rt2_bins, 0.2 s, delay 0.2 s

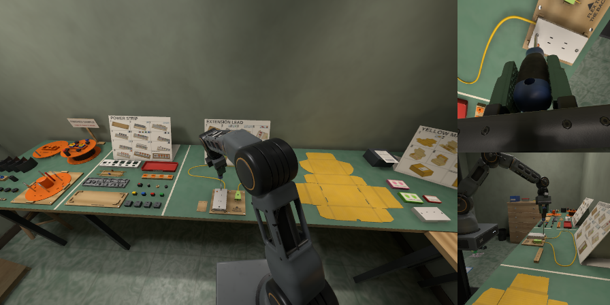R 530 175 204, 7 -16 -98, -91 -42 1, 31. Base. Camera 23 161 745, 75 -4 -65, -6 -100 0

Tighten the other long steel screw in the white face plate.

0 128 128 128 128 128 37 196 128 128 128
